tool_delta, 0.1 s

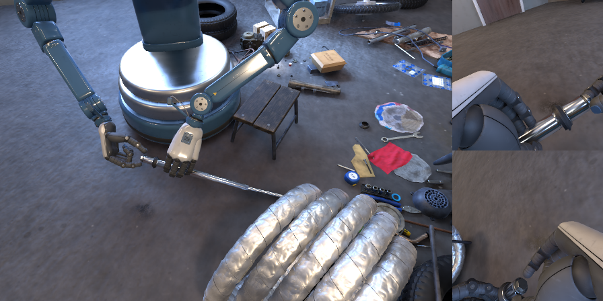R -363 842 680, 93 28 -23, -36 59 -73, 18, tips 22 39 177, 22 94 178, 9 61 105, -14 57 94, -30 56 84. L -239 868 656, -38 93 0, 17 7 98, 23, tips 21 -44 177, 29 -89 178, 5 -88 178, -18 -88 173, -40 -87 155. Camera 1002, -2 77 64, 100 3 0

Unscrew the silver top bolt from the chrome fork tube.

R501499501500496549501t500500500i499499500m500500500r500500500l500500500 L501500498500500500485t504473491i500512496m501511495r500503499l500500500
